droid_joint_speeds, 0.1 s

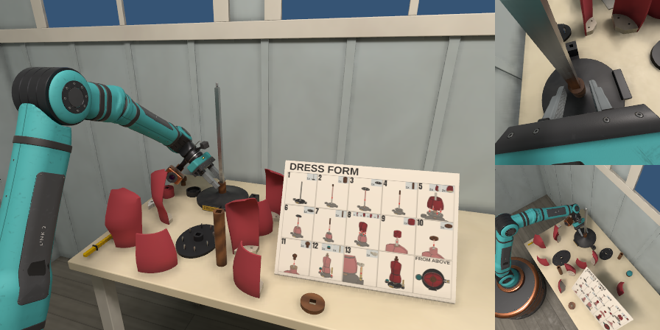R joints 24 22 99 -50 71 -65, 689 -452 69, -33 -65 -68, -90 44 0, 44. Base. Camera -428 -456 582, 92 -9 -37, -10 -99 -2

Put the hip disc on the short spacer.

[-0.10, -0.04, -0.03, 0.14, 0.32, 0.12, 0.60, 0.000, 0.000, 0.00]
